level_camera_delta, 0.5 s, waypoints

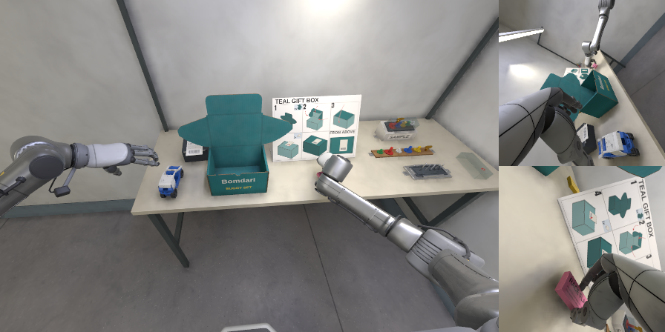R 359 679 613, 51 84 20, -29 -4 96, 21, tips 14 22 134, 18 71 136, 7 47 73, -11 44 64. L -362 479 448, 3 89 46, -93 20 -32, 104, tips 9 10 133, 25 -112 135, 6 -113 135, -11 -113 131. Base. Head -5 46. Camera 1539, 0 72 69, 100 0 0

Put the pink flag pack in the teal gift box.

R439411492504509500485t502525494i503476492m500501495r500503496 L500500500500500500500t500500500i500500500m500500500r500500500 B500500500 E500500
